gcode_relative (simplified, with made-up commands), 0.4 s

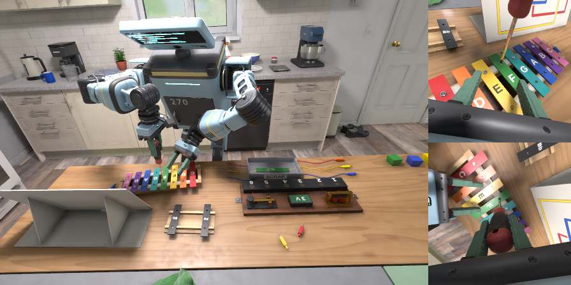R 490 7 205, 0 -2 -100, 100 -3 0, 32. L 432 32 71, 76 -36 -54, -43 -90 0, 60. Base. Camera 1067 397 637, -81 -23 -53, -25 97 -5

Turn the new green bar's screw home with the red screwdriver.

T1 G91 G1 X1.8 Y-2.3 Z-0.1 A0.1 B0.3 C-47.4 S0.4
